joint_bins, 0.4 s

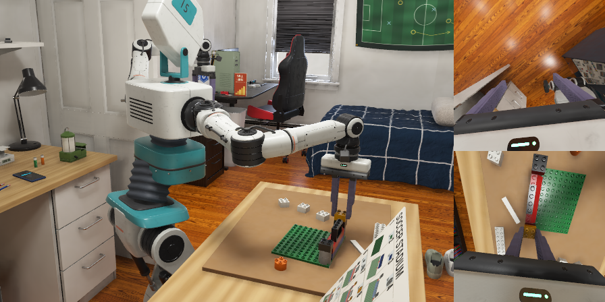R joints 99 111 -92 98 -93 97 -38, 243 -627 96, 0 -1 -100, -41 91 -1, 30. L joints -34 132 37 79 124 -92 15, 477 403 267, 0 0 -100, 0 -100 0, 128. Torso joints 307. Base. Camera -731 -1324 610, 59 76 -28, 79 -61 1

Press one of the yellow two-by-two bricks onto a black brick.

129 129 136 129 130 135 128 84 129 127 128 129 127 128 127 255 128 128 128 128
